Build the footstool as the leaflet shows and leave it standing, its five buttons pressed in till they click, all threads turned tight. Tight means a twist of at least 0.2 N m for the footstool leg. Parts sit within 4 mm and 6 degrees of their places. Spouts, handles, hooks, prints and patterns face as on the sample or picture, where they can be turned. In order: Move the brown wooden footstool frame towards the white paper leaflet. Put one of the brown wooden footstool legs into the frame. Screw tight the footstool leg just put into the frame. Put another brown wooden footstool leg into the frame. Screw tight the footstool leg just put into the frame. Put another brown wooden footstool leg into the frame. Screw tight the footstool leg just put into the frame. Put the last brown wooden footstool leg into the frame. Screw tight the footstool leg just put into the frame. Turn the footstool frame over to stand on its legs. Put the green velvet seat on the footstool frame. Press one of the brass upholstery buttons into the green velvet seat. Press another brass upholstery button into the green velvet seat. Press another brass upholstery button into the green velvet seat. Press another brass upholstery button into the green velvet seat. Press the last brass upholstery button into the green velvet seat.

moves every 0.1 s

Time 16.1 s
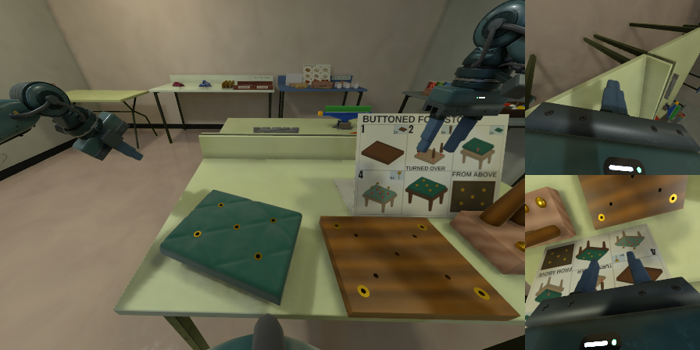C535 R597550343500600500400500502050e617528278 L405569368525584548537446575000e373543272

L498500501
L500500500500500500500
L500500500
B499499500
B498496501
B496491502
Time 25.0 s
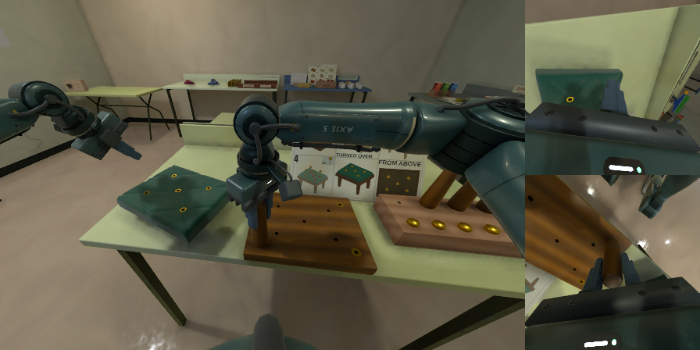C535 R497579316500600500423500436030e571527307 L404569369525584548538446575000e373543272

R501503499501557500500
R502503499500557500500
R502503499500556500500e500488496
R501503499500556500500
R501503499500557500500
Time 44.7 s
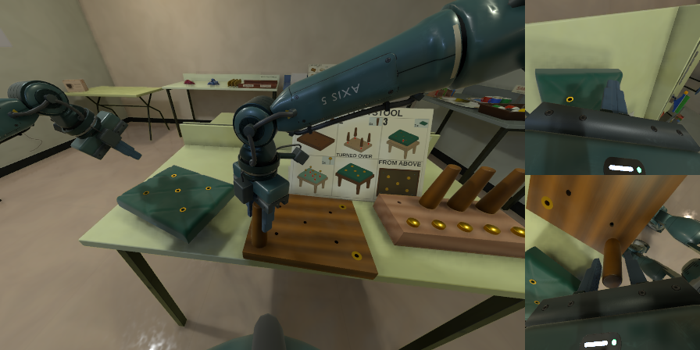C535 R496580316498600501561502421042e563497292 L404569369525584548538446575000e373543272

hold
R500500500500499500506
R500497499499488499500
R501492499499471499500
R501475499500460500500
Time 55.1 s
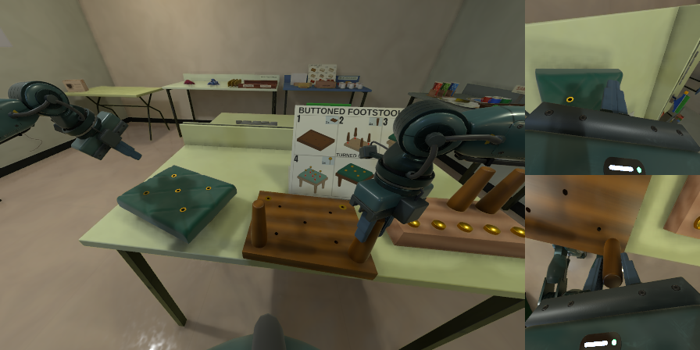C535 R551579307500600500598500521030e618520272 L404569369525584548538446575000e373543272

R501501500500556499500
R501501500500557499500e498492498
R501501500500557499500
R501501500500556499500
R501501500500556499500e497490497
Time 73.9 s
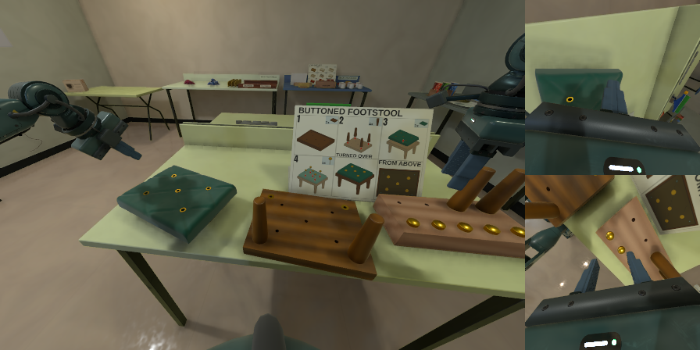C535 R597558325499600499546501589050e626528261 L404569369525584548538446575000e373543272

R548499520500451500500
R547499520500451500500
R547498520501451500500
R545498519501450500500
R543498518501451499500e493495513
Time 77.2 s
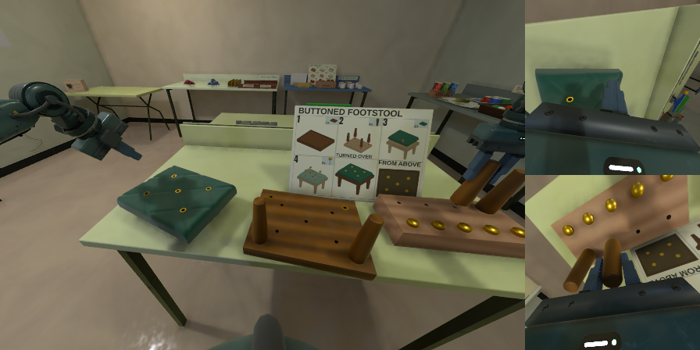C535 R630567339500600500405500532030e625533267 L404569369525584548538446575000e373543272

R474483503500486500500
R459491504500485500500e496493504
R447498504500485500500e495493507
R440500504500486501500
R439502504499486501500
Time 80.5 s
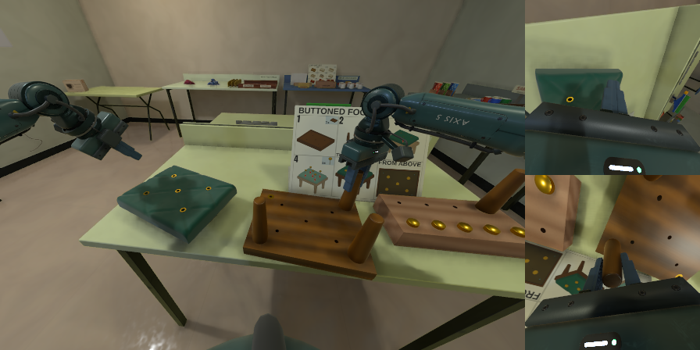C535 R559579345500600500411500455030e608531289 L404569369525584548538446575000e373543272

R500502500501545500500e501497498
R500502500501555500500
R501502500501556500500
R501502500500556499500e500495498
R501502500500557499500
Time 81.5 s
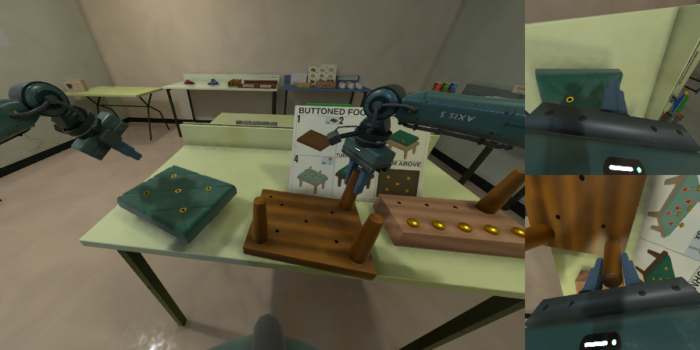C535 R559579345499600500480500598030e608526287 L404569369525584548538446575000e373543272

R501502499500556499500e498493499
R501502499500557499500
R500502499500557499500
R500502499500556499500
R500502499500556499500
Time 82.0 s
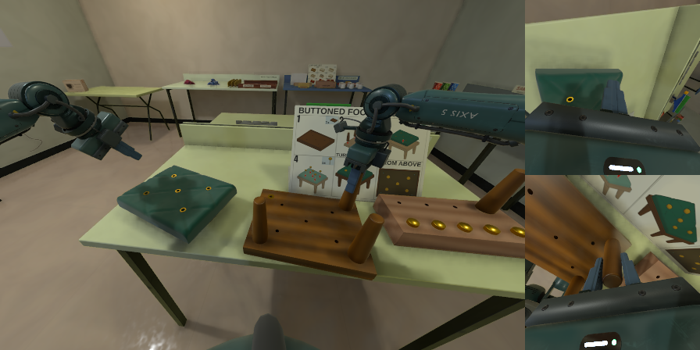C535 R559579345499600500579501561030e607524287 L404569369525584548538446575000e373543272

R500502499500556499500e496492500
R500502499500556498500
R500502500499556498500
R500502500499556499500
R500502500500556498500e496492500
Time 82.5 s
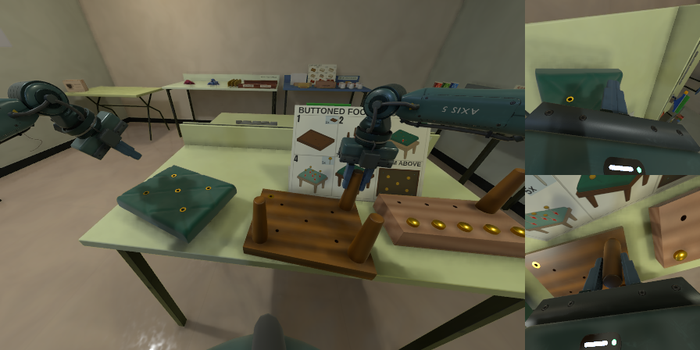C535 R559579345499600500594501465030e606520286 L404569369525584548538446575000e373543272

R500502500500556498500
R500502500499556498500e495490499
R500502500499556499500
R500502500499557499500
R500502500499557499500
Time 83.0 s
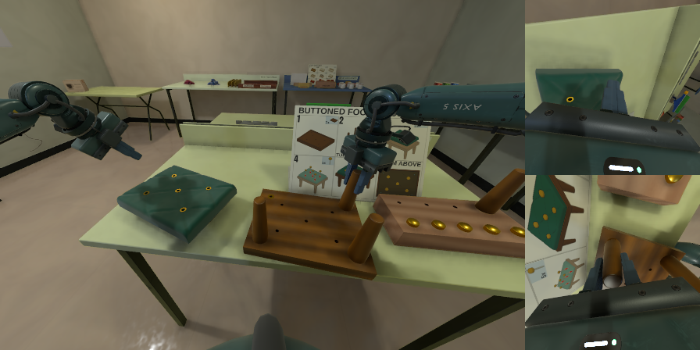C535 R559579345499600501529501404030e605516285 L404569369525584548538446575000e373543272

R500502500499556499500e493489500
R500502500499552499500
R500502500499533499500
R500502500499513499500
hold
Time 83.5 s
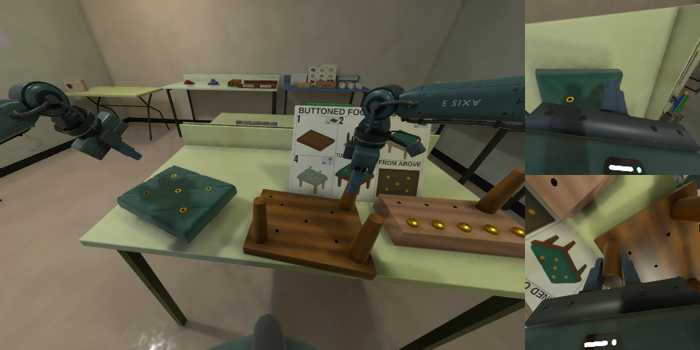C535 R559579345500600500451500413030e603513285 L404569369525584548538446575000e373543272

hold
R500500500500500500500
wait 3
R500500500500500500510
hold
hold
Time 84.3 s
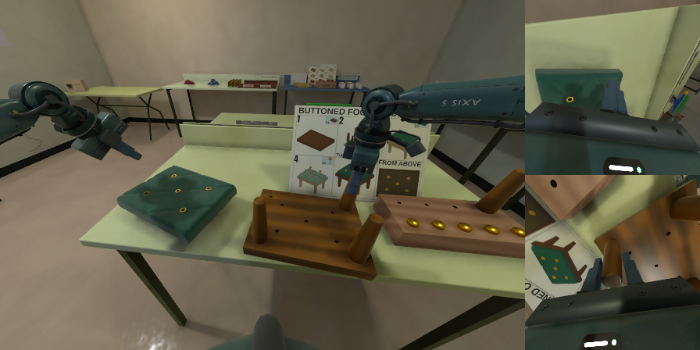C535 R559579345500600500451500413035e603513285 L404569369525584548538446575000e373543272

hold
R500500500500498500500
R500501500499481500500
R500502500499460500500
R500502500499448501500
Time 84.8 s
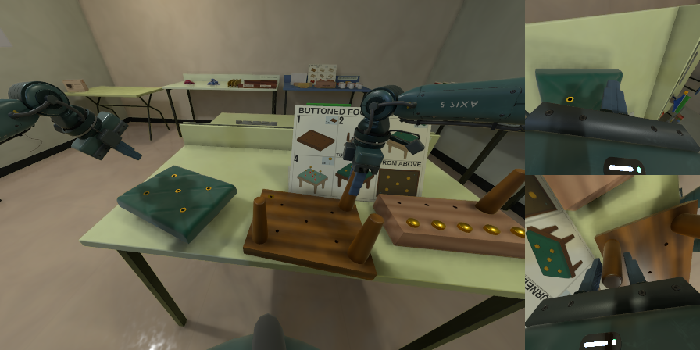C535 R559580345500600500477500403040e603514285 L404569369525584548538446575000e373543272

R500500500500446501500
R500499500500445501500
R500500500500445500500e502505501
R500500500500445500500
R500500500500444500500
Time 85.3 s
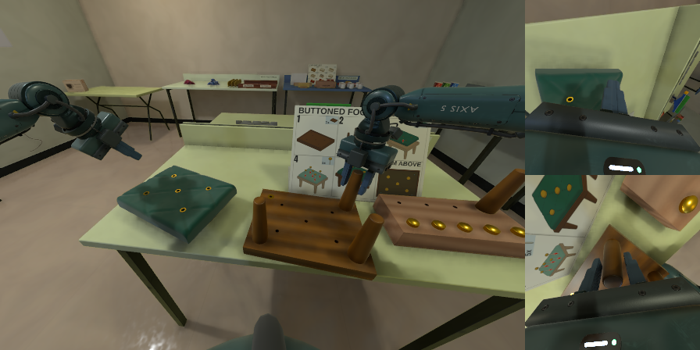C535 R559580345500600500569500427040e605518286 L404569369525584548538446575000e373543272

R500500500499444500500
R500500500499444500500
R500500501500445501500e502505501
R500500500500445501500
R500500500500445500500
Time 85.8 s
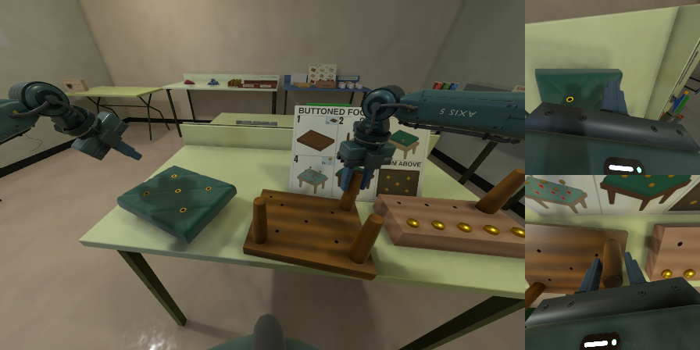C535 R559580345500600500598500519040e607522287 L404569369525584548538446575000e373543272

R500500500500445500500
R500499500499444500500e500503501
R500500500499445500500
R500499500500445501500
R500500500500445501500
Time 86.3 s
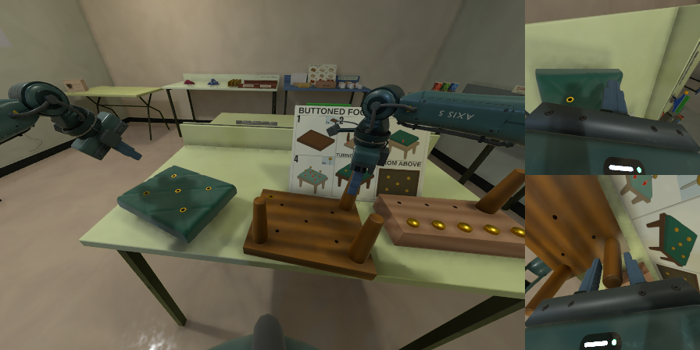C535 R559579345500600500537500593040e608525287 L404569369525584548538446575000e373543272

R500500500499444500500
R500500500499445500500e500503501
R500500500500445500500
R500500500500444501500
R500500500499444500500
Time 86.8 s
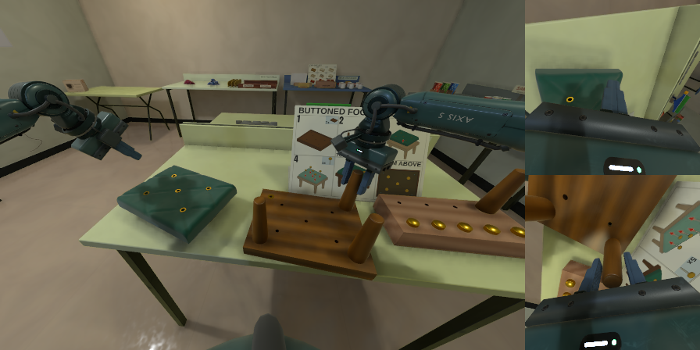C535 R559579345500600500441500581040e608528288 L404569369525584548538446575000e373543272

R500500500499445500500e500502501
R500500500500445500500
R500500500500446501500
R500500500500462500500
R500500500500484500500
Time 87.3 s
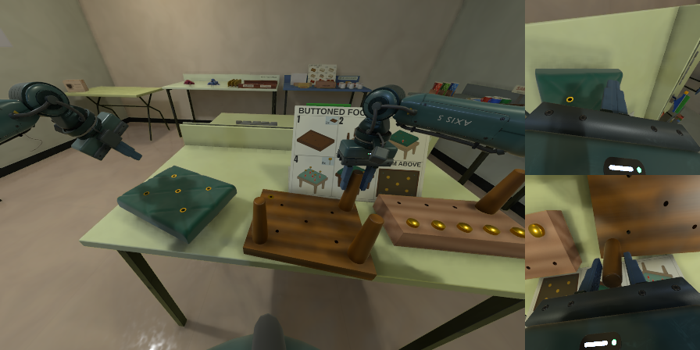C535 R559580345500600500400500503040e608530288 L404569369525584548538446575000e373543272

hold
R500500500499500500460
hold
hold
hold
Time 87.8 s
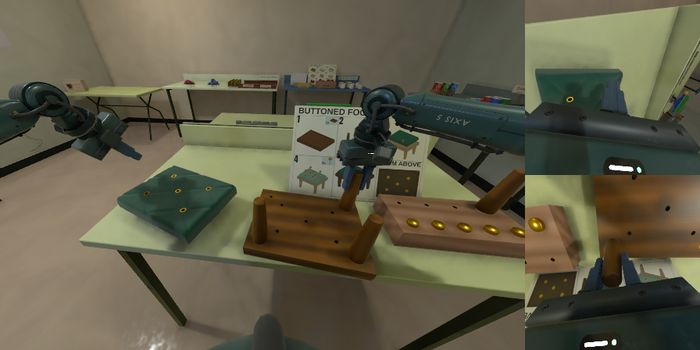C535 R559580345500600500400500500030e608530288 L404569369525584548538446575000e373543272

R500500500500502500500
R500501500501519500500
R500502500501540500500e500497499
R500502500501553500500
R500503500500555500500
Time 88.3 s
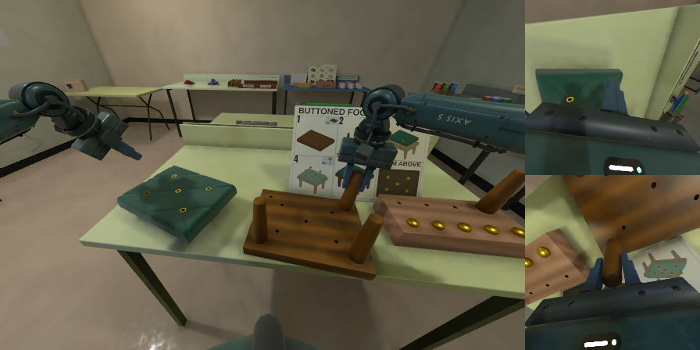C535 R559579345500600500407500537030e608529288 L404569369525584548538446575000e373543272

R500503500500556500500e499494499
R500503500500556499500
R500503500500557499500
R500503500500557499500
R500503500500556499500
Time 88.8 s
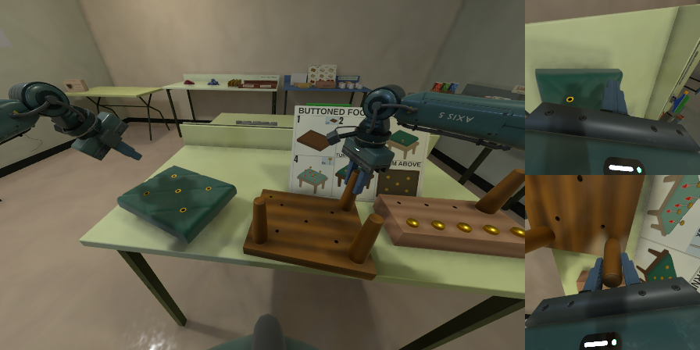C535 R559580345499600500493500600030e608527288 L404569369525584548538446575000e373543272

R500503500500557499500e498493499
R500503500500557499500
R500503500500556499500
R500503500500556499500
R500503500500557499500e498493499
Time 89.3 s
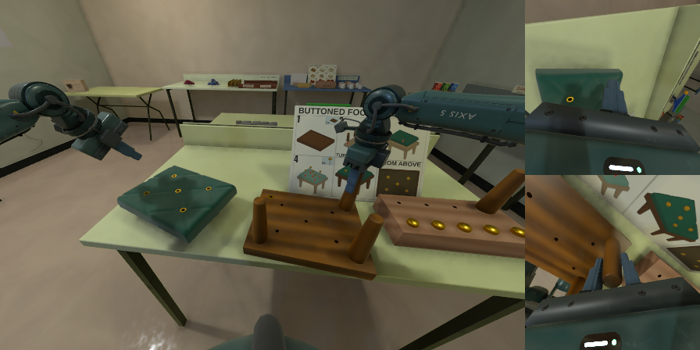C535 R559580345499600500575501566030e607524287 L404569369525584548538446575000e373543272

R500503500500556499500
R500503500500557498500
R500503500500557498500
R500503500500556498500e496492499
R500503500500556498500
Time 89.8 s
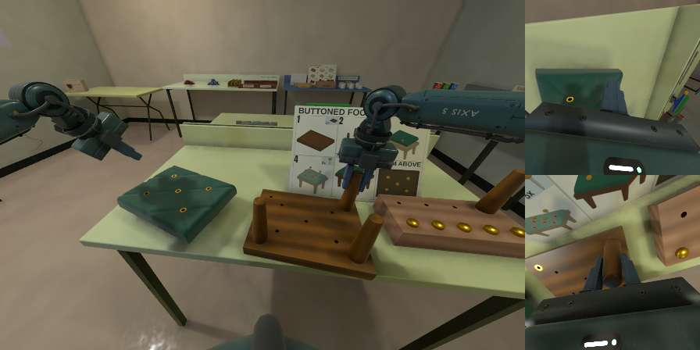C535 R559580345499600500596502470030e607521286 L404569369525584548538446575000e373543272

R501503500499556498500
R501503500499557499500
R501503500499556499500e495490500
R501503500499556499500
R501503500499557499500
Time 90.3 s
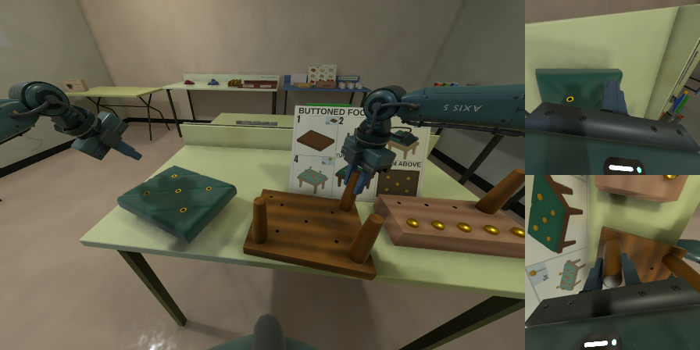C535 R559580345499600501515501401030e605516285 L404569369525584548538446575000e373543272

R501503500499557499500
R501503500499555499500
R501503500499538499500
R501503500499517499500
hold
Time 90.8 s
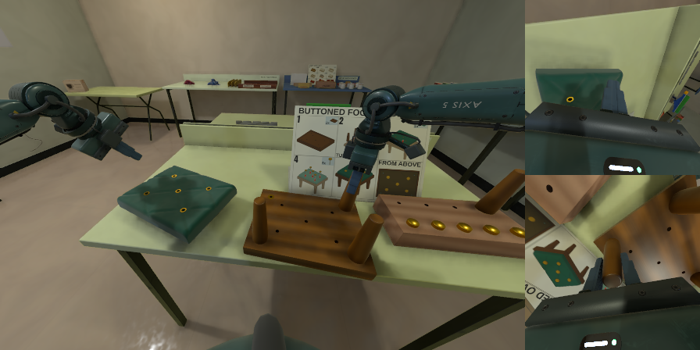C535 R559580345500600501444501417030e604514285 L404569369525584548538446575000e373543272

hold
R500500500500500500500
hold
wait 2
R500500500500500500510
hold
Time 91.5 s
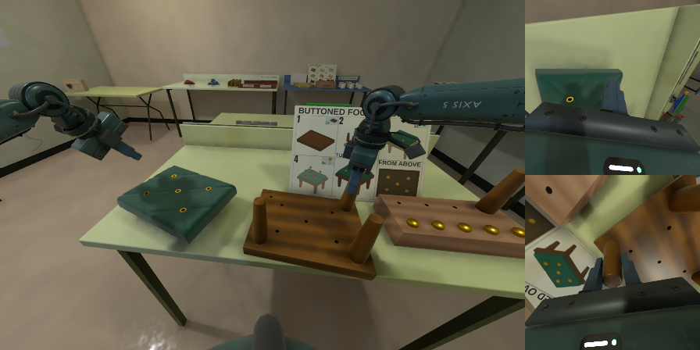C535 R559580345500600501443501418035e604514285 L404569369525584548538446575000e373543272

hold
hold
hold
R500501500499485500500
R501502500499464500500
R501502500499451500500
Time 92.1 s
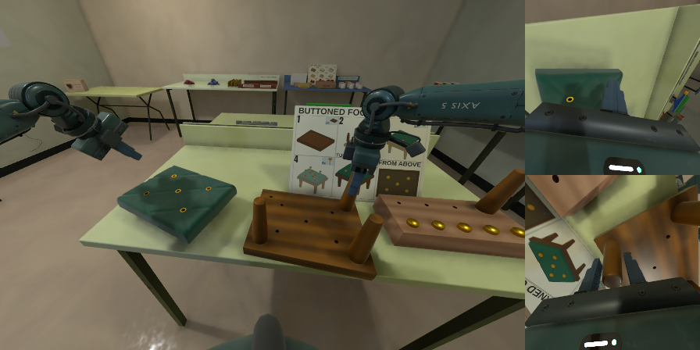C535 R559580345500600500464500407040e604515285 L404569369525584548538446575000e373543272

R500501500499447500500
R500500500500446500500
R500500500500446500500e503505500
R500500500500445500500
R499500500499446500500
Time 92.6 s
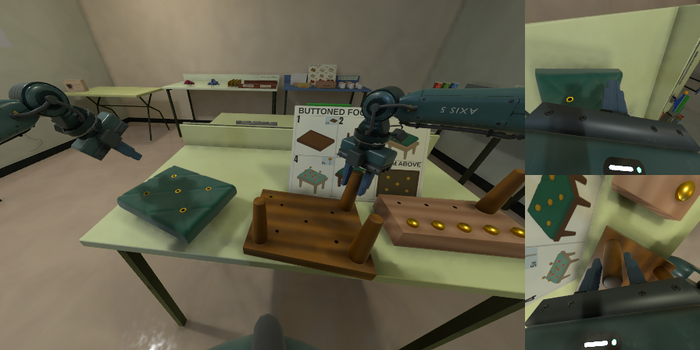C535 R559580345500600500557500418040e606519286 L404569369525584548538446575000e373543272

R500500500499446500500
R500500500500446501500
R500500500500446501500e502504500
R500500499499446500500
R500499500500447500500
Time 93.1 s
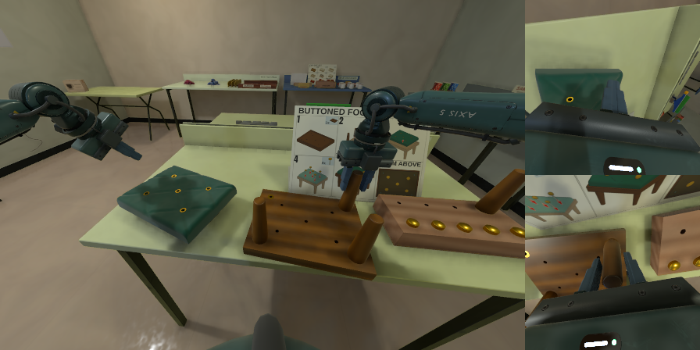C535 R559580345500600500600500501040e607522287 L404569369525584548538446575000e373543272

R500500500500446501500
R500500500500446501500
R500500500499446500500e500503501
R500500500500446500500
R500500500500446500500
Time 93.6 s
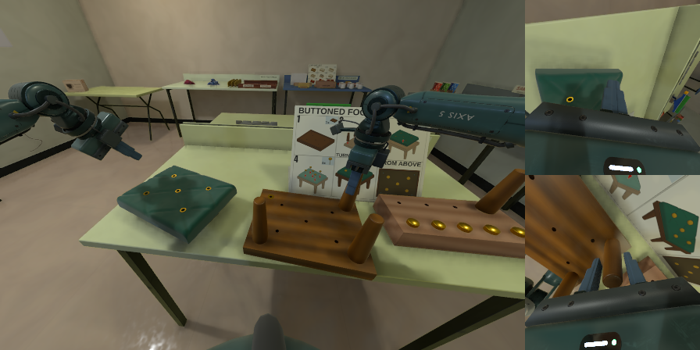C535 R559580345500600500563500578040e608525287 L404569369525584548538446575000e373543272

R500500500500446500500
R500500500499446500500
R500500500499445500500e500503501
R500500500500446500500
R500499500500446501500
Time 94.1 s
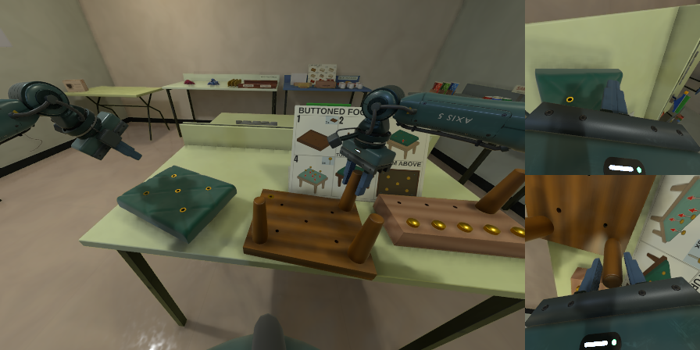C535 R559580345500600500461500592040e608528288 L404569369525584548538446575000e373543272

R500500500499446501500
R500500500499446500500e500502501
R500500500500446500500
R500500500500446500500
R500500500500446500500
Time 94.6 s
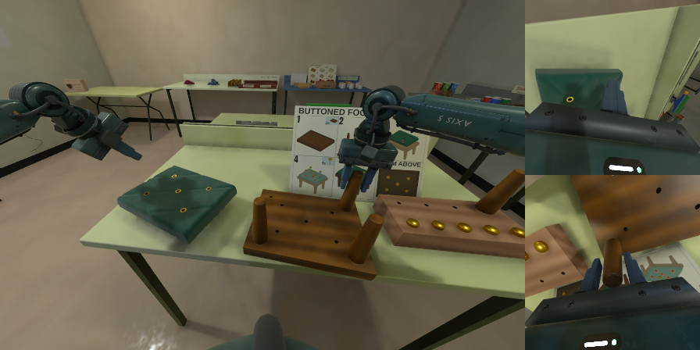C535 R560580345500600500402500519040e609530288 L404569369525584548538446575000e373543272

R500500500500459500500
R500500500500481500500
hold
R500500500500500500460
hold
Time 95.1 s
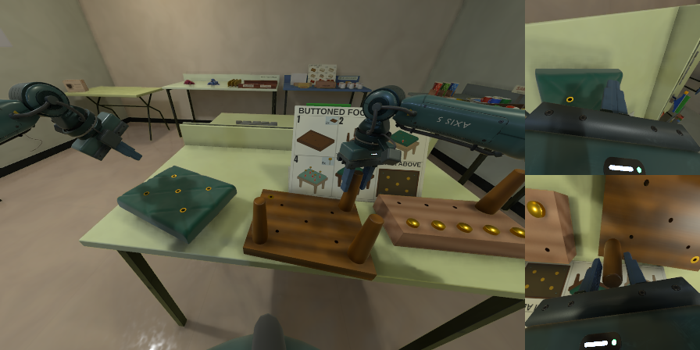C535 R560580345500600500402500482040e609531288 L404569369525584548538446575000e373543272

hold
hold
hold
R500500500500514500500e499496500
R500501500500535500500
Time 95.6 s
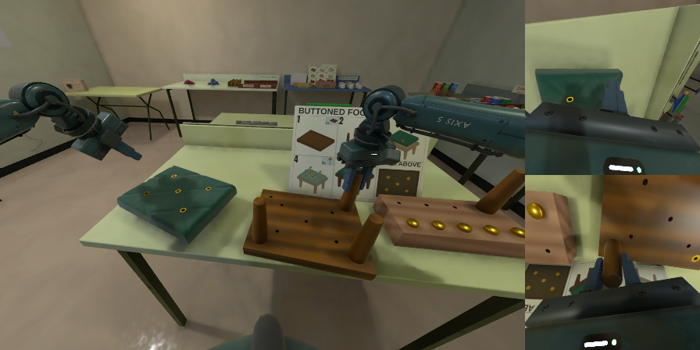C535 R559580345500600500401500489030e609531288 L404569369525584548538446575000e373543272

R500502500500550500500
R500503500500554500500
R500504500500555500500e499495499
R500504500500555500500e499494499
R500505500500555499500e499495499
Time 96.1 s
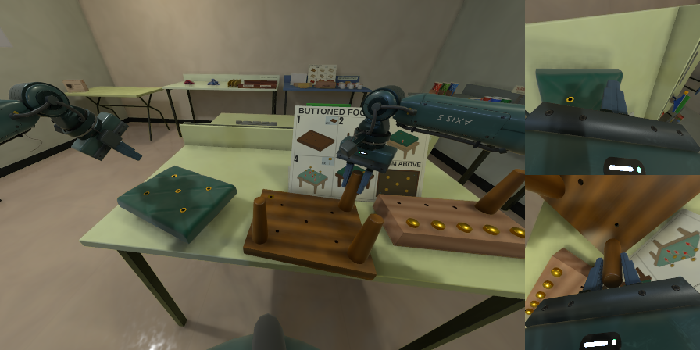C535 R559580345500600500426500568030e608528288 L404569369525584548538446575000e373543272

R501506500500555499500
R501507500500555499500
R501508500500555500500
R501508500500555500500
R501508500500555499500e499496499
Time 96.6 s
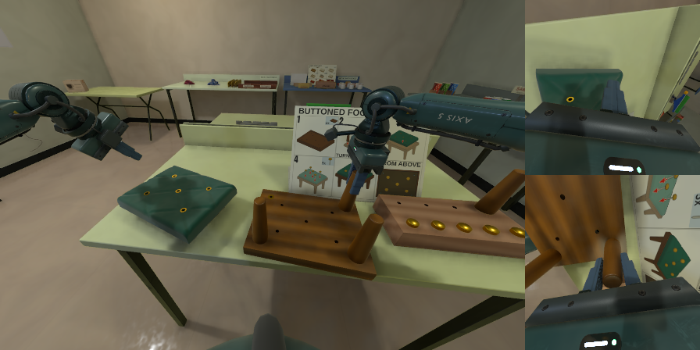C535 R559580345499600500526500597030e608527288 L404569369525584548538446575000e373543272

R501508500500555499500e499495499
R501508500500555499500e499495499
R501508499500554499500
R501508499500554499500
R501508499500555499500
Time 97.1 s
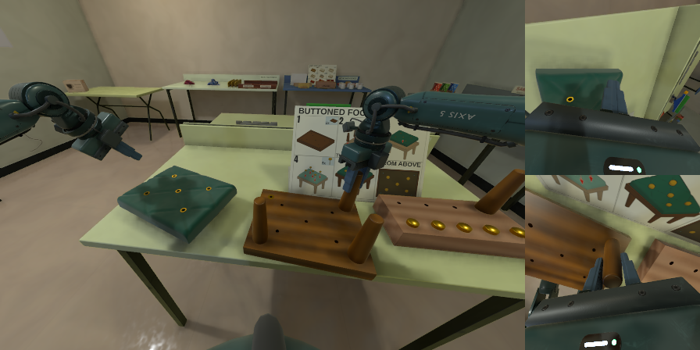C535 R559580345499600500595501531030e607524287 L404569369525584548538446575000e373543272

R500508499500555499500
R500508499500555498500e497494500
R500508499499555499500e496492500
R500508499499555499500
R500508499499555499500
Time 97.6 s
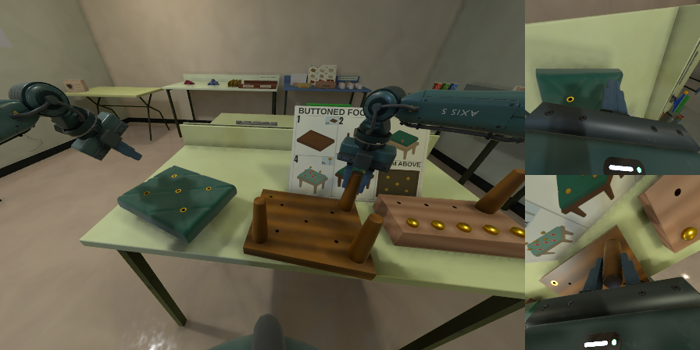C535 R560580345499600501578501437030e607520286 L404569369525584548538446575000e373543272

R500508499499554499500
R500508499499554499500
R500508499499555499500e496493500
R500508499499555500500e495492500
R500508500499546500500
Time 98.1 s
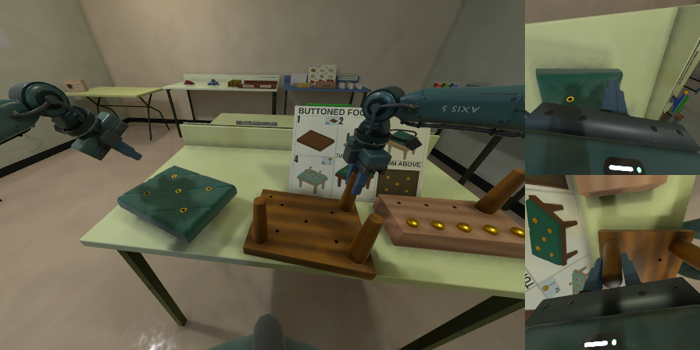C535 R560580345500600501500501400030e605517286 L404569369525584549538446575000e373543272

R500508500499532500500
R500508500499519500500
hold
hold
hold
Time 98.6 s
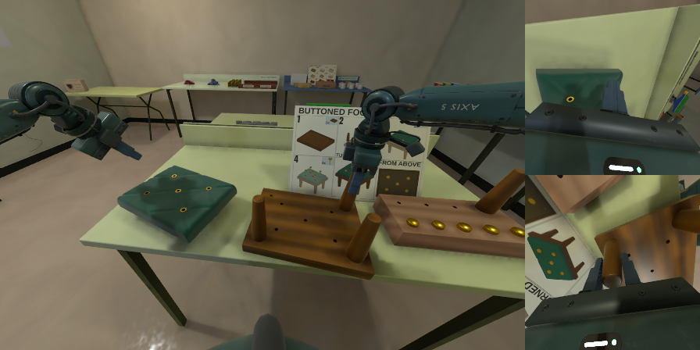C535 R559580345500600501461501408030e604515286 L404569369525584549538446575000e373543272

hold
hold
R500501501500500500500
hold
hold
hold
R500500500
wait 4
R500500500500500500514
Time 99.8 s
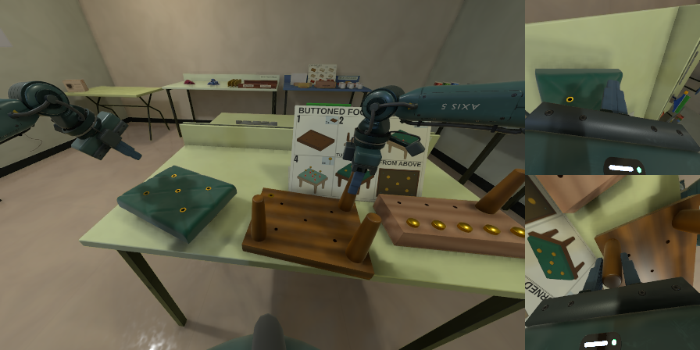C535 R559580345500600501461501408030e604515285 L404569369525584548538446575000e373543272

hold
hold
hold
R500498500499490500506
R501494499499468500500
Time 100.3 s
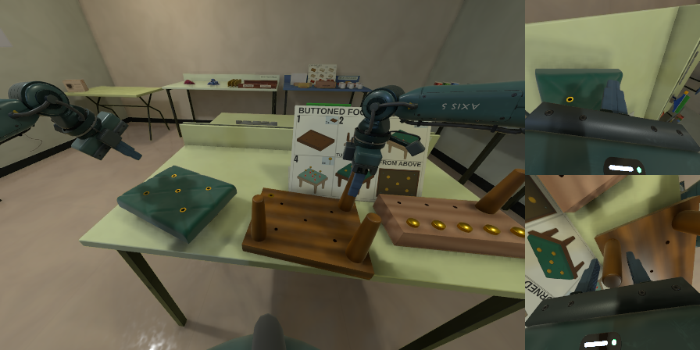C535 R559580345500600500466500406050e604515286 L404569369525584548538446575000e373543272

R501483499499449500500
R501465500499442500500
R507455500499440500500
R520459498500440501500
R535472497500441501500e515501485
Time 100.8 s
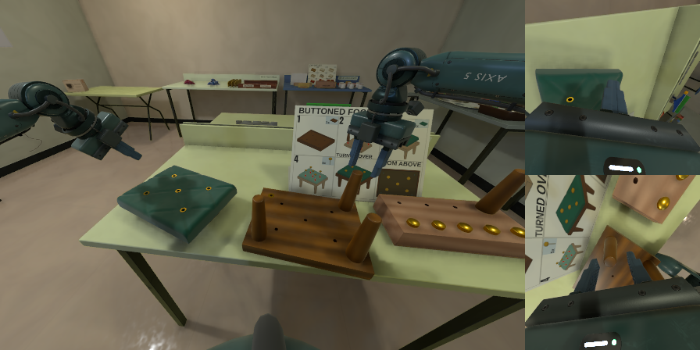C535 R563563344500600500561500421050e606515283 L404569369525584548538446575000e373543272

R548486496499443500500
R555495495499445500500
R558499495499445500500
R558498495500445500500
R556498495500446500500
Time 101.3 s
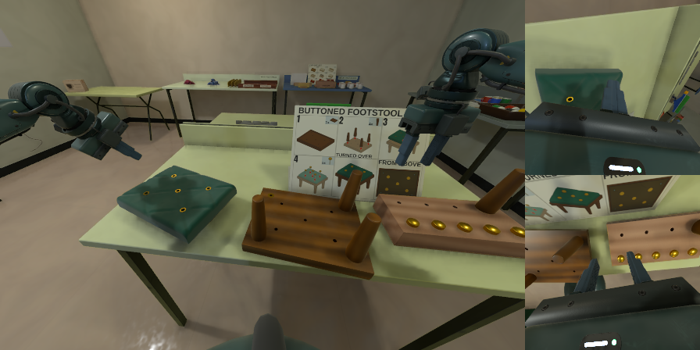C535 R591559342500600500600500509050e617521274 L404569369525584548538446575000e373543272

R555498495500447500500e512507486
R555498495499447500500
R554497495500448500500
R552498496500450500500
R551498496500451500500
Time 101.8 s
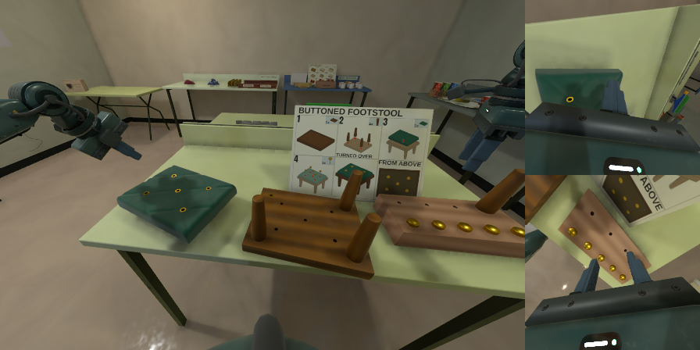C535 R617558340499600500559500580050e622525268 L404569369525584548538446575000e373543272

R551498496499451500500
R548499496499452500500
R546498496500451500500
R540498497500450500500
R531498498500445500500
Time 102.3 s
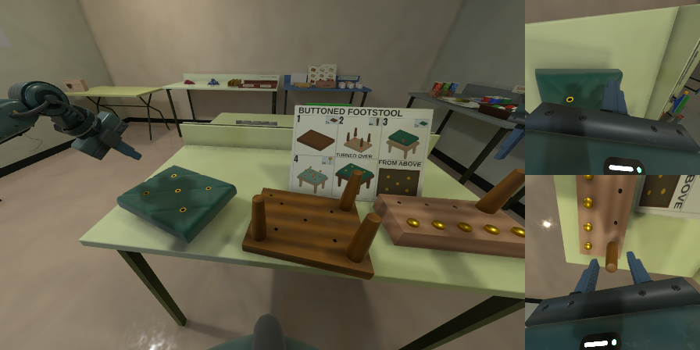C535 R645557337499600500467500594050e621526271 L404569369525584548538446575000e373543272

R519499499500450500500
R509499500500471499500
R502500501500490499500
hold
hold
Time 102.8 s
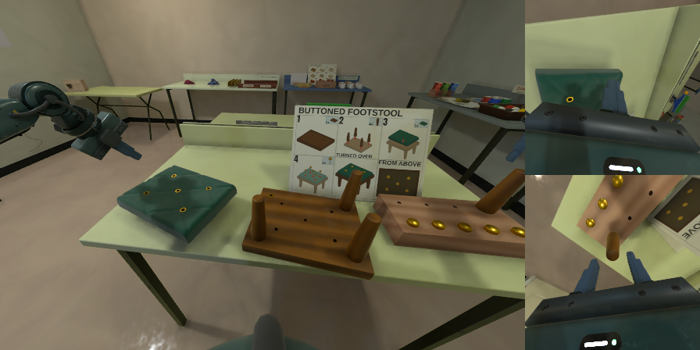C535 R650556337500600500428500570050e619525273 L404569369525584548538446575000e373543272

R500500500
R500500500500500500494
R500507500
R500516500e505504492
R500527499
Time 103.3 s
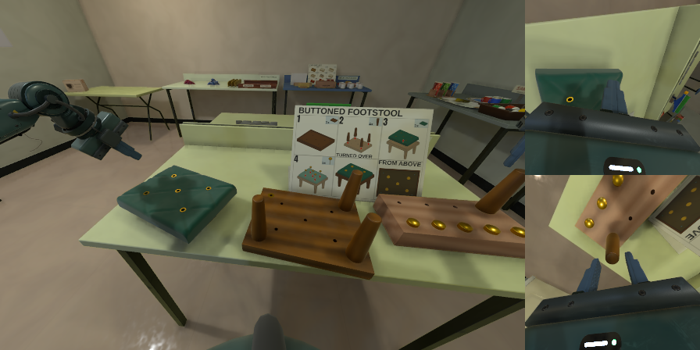C535 R650561337500600500428500570044e620526272 L404569369525584548538446575000e373543272

R500534499
R500533500
R500526500
R499515500
hold
